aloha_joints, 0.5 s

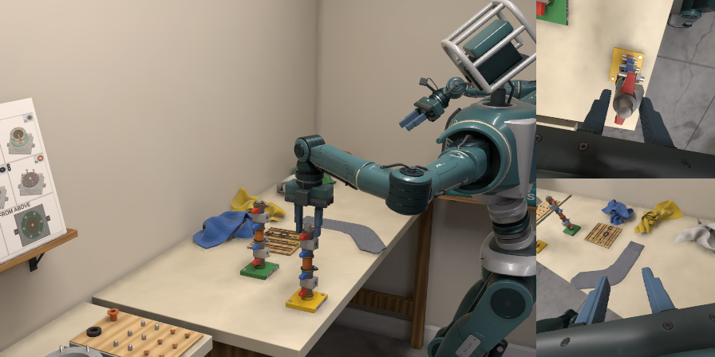R joints 67 118 -59 132 -46 41 -36, 358 -331 1147, 63 53 -57, 64 -76 -1, 43. L joints 84 81 -77 109 -89 96 -63, 391 411 1020, 1 0 -100, -100 2 -1, 38. Torso joints 424. Base. Camera -209 1794 1605, 44 -85 -29, -89 -46 0
[1.459, 1.422, -1.351, 1.906, -1.551, 1.668, -1.107, 0.35, 1.175, 2.052, -1.038, 2.303, -0.811, 0.724, -0.627, 0.39, 0.424, 0.000, 0.000, 0.000]

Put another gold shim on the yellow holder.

[1.480, 1.416, -1.330, 1.899, -1.532, 1.705, -1.099, 0.37, 1.176, 2.052, -1.039, 2.303, -0.810, 0.724, -0.628, 0.39, 0.424, 0.000, 0.000, 0.000]
